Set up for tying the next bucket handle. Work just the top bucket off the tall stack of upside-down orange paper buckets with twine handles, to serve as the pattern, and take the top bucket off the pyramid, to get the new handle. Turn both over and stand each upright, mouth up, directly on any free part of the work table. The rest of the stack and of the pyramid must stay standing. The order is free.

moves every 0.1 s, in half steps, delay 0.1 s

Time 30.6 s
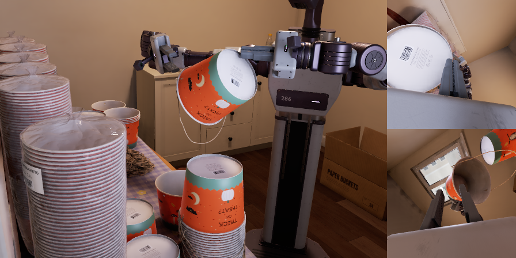C521 R489551506535505406518598512034e468568633 L525539487402495520517427566001e654562492

R519488485502502501500 L510506510523498525500
R517492488 L511504509520498520500
R516494492 L510504507513500515500
R511494496 L506502505510500510500
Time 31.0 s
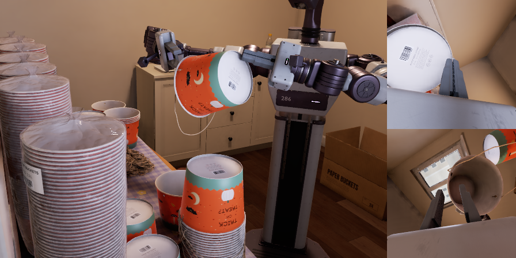C521 R492549503534506406517598513034e467563631 L526540488404477517529421554001e655575492

hold
hold
hold
hold
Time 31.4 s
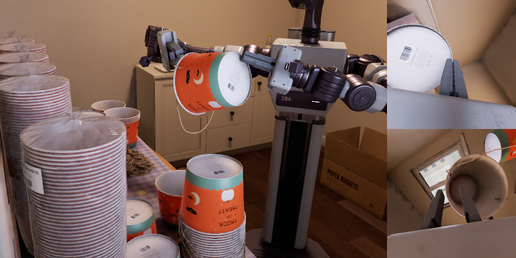C521 R492549502534506406517598513034e467563631 L526541488405473516531420552001e655577492

hold
hold
hold
hold
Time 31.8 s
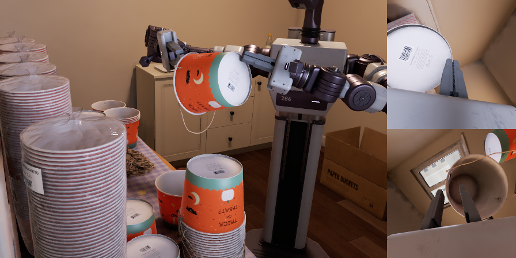C521 R492549502534506406517598513034e467563631 L526541488405473516531420552001e655577492

hold
hold
hold
hold
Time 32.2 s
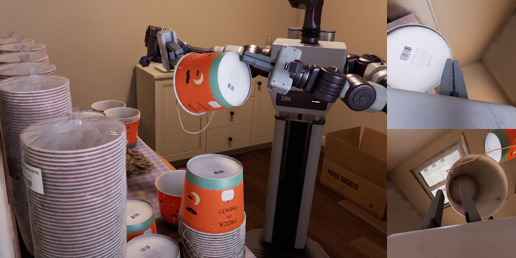C521 R492549502534506406517598513034e467563631 L526541488405474516531420552001e655577492

hold
hold
hold
hold
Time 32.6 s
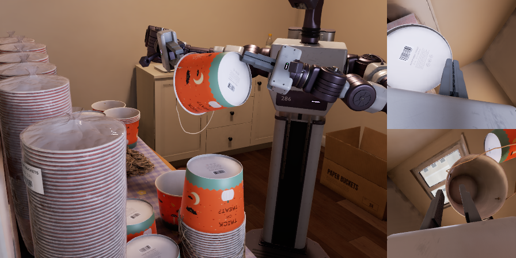C521 R492549502534506406517598513034e467563631 L526541488405474516531420552001e655577492

hold
hold
R506496495
R511494489497498500500
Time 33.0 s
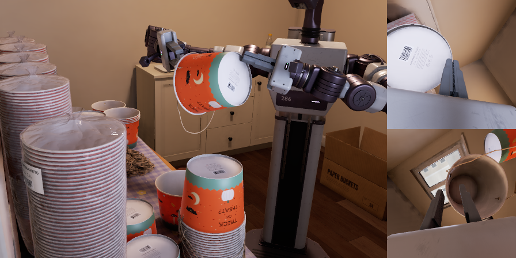C521 R492549502534506406517598513034e467563631 L526541488405474516531420552001e655577492

R519490475497496500500
R526486467497496498500
R531484466
R532486472498500499466
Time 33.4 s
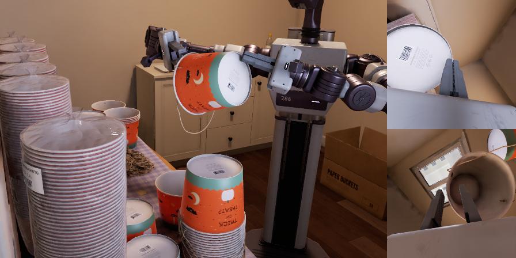C521 R496547497536504407518598512034e467556626 L526541488405474516531420552001e655577492

R527488481
R519492489
R511494496 L503498502
hold
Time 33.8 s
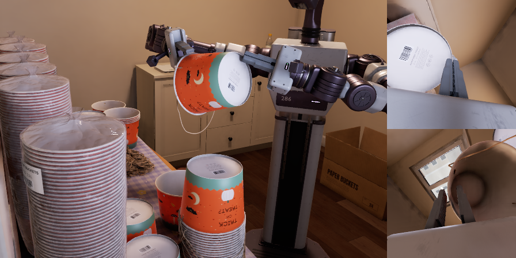C521 R500545493536504407518598511015e467552622 L526541488405473516531420552001e655577492

hold
R503498502
hold
L503498502499500502500
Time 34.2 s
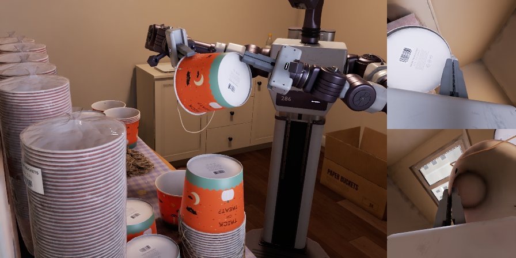C521 R500545492536504407518598511005e467552622 L526541488405473516531420552001e655577492

hold
hold
hold
hold
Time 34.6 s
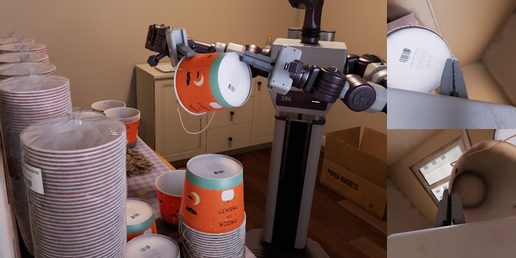C521 R500545492536504407518598511004e467552622 L526541488405473517532420552001e655577492

hold
hold
hold
hold
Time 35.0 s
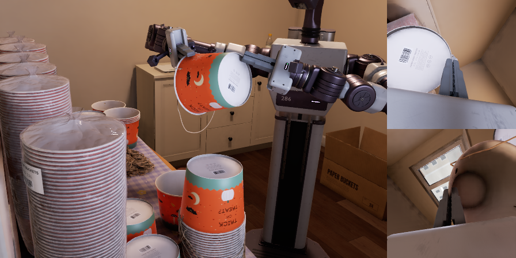C521 R500545492536504407518598511004e467552622 L526541488405473516532420552001e655577492

hold
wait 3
L504498501500500500514
L506498499
L506498499
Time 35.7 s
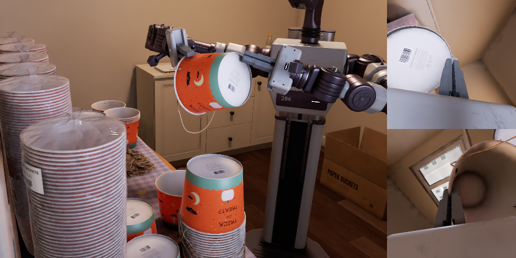C521 R500545492535504407518598511004e467552622 L527540488405473516531420552010e655577492

R505496504500498500500 L507498498
R498500509 L512494494
R488506516502500501500 L519492489500500500540
R481520528505500506500 L526488482500500500540
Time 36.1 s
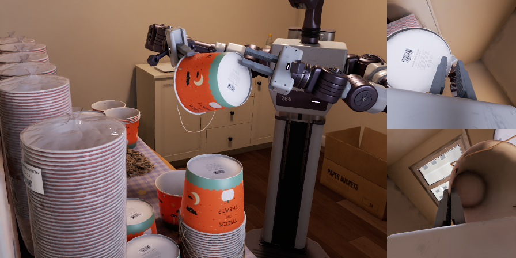C521 R499546493536505407518598512004e467553624 L528540487405473516531420552021e656577492

R479530537511500511500 L533486477500500500540
R483542542518502519500 L539484472499500502540
R487550543525502524500 L542484469499500502540
R489554544529502527500 L537486471500500500540
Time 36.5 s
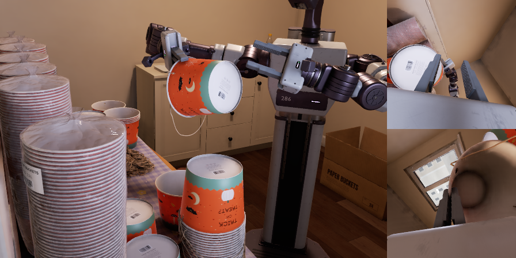C521 R495551499535513407511598518004e467557628 L533538483405473516531420552050e659576492

R488556546531502529500 L530486477500500500540
R485558546530502530500 L519490485500500500536
R484560548528502529500 L512494491
R484558548529502527500
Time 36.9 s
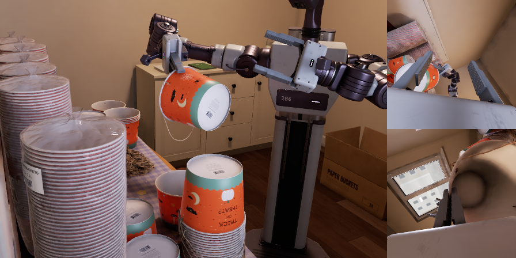C521 R492564509528539412491592538004e468557631 L539536477405473516532421552091e663575492

R484558548531502529500 L504498501
R485558546531500529500
R485560546530500530500e501478488
R483562545530502530500
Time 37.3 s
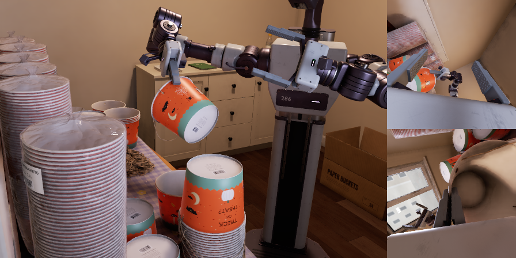C521 R488576518518560422475579555004e468554630 L539536477405473516532421552104e663575492

R479564544530502530500
R478564541529502527500
R480564540529502527500
R480566540529502527500
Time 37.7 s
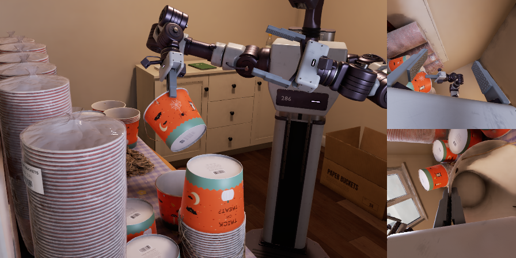C521 R483589526504576435462561570004e469550628 L539536477405473516531421552104e663574492

R479566537528502529500
R478568536528502529500e510448470
R476566532528502529500e515436461
R476568532528502529500e518434451
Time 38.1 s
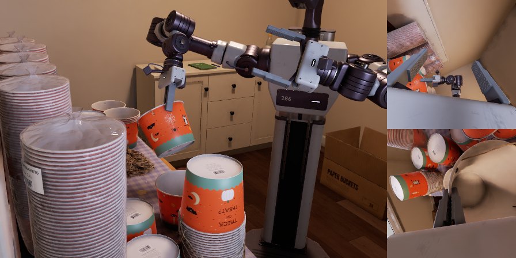C521 R479601532490586449454541579004e469544625 L539536477405473516531421552104e663574492

R477570530528502529500e516444437
R475572529528502529500e515456421
R475572529529502527500e515468408
R477582527529502527500
